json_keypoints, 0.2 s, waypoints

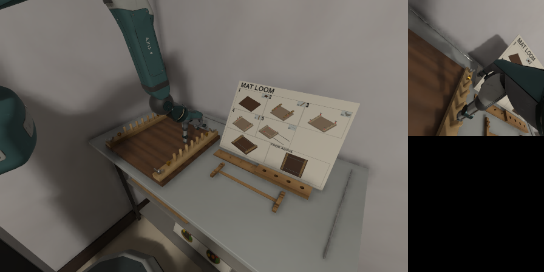R 599 16 99, 14 0 -99, 99 0 14, 71, tips 15 -12 123, 16 103 125, 6 44 74. Base. Camera 194 -486 526, 55 61 -57, 73 -69 -4
{"arm": {"points": [582.3, 15.9, 217.6, 554.3, 16.2, 92.4, 644.2, 16.1, 105.2], "thumb": [15.5, -12.3, 122.7], "index": [15.8, 103.0, 124.7], "middle": [6.5, 43.9, 74.2]}, "base": [0.0, 0.0, 0.000]}

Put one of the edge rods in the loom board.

{"arm": {"points": [582.1, 16.7, 255.6, 557.0, 17.2, 130.9, 640.6, 16.4, 142.7], "thumb": [14.5, -8.2, 123.8], "index": [14.9, 101.4, 124.9], "middle": [6.5, 43.9, 73.9]}}
